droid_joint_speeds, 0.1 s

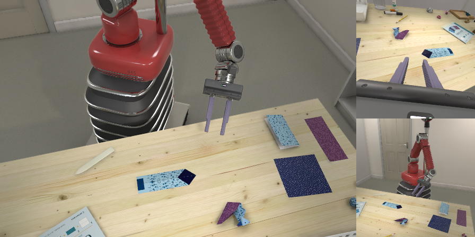R joints -69 38 108 -86 49 -48, 433 506 100, 82 3 -57, 9 -99 8, 42. Camera 1117 576 969, -62 -18 -77, -28 96 0

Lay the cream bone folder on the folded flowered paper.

[0.28, -0.11, 0.26, -0.09, 0.06, 0.26, 0.67]
